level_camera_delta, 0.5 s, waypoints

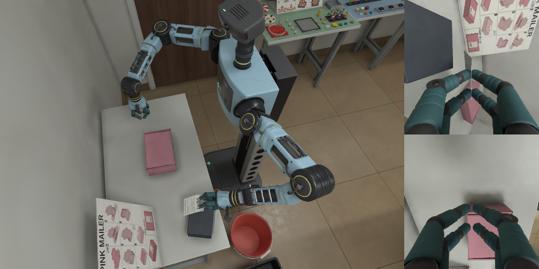R -330 1036 767, 0 100 0, 98 0 19, 3, tips 19 -10 131, 19 10 131, -19 10 131, -19 -10 131. L -7 1052 303, -88 47 2, -47 -88 1, 0, tips 18 6 131, 19 -7 130, -19 -6 131, -19 6 131. Base. Camera 2016, -1 85 53, 100 1 0

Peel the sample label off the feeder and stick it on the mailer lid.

R500500500500500500501t500500500i500500500m500500500r500500500 L395497554500493500501t500496499i500508497m500507497r500493497 B500500500
